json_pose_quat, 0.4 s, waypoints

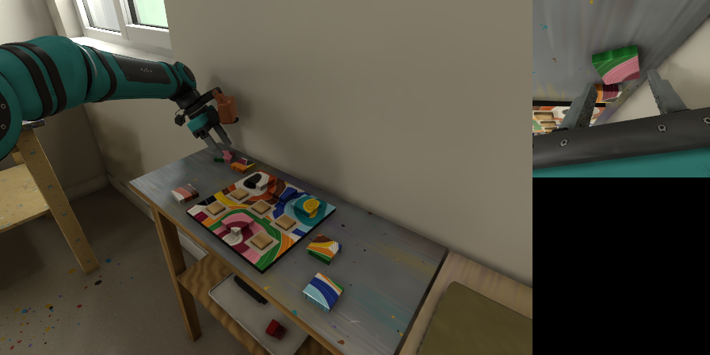R 841 246 38, 22 -47 -85, 91 42 0, 66. Camera 282 -316 448, 68 49 -55, 58 -81 0
{"arm": {"position": [0.841, 0.246, 0.038], "rotation": [0.226, 0.519, 0.811, -0.146], "gripper": 0.066}}

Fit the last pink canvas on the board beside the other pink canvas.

{"arm": {"position": [0.841, 0.244, 0.018]}}
